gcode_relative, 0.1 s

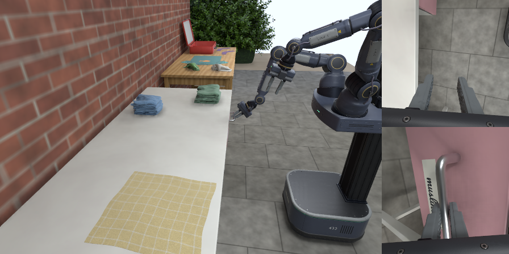R 652 -191 697, 77 0 -64, 64 0 77, 12. L 471 235 1049, 31 -8 -95, -95 2 -31, 35. Base. Camera 654 1457 1457, 17 -87 -46, -98 -17 -3

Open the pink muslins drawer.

T1 G91 G1 X-2.1 Y0.0 Z0.0 A0.0 B0.0 C0.0 S0.0
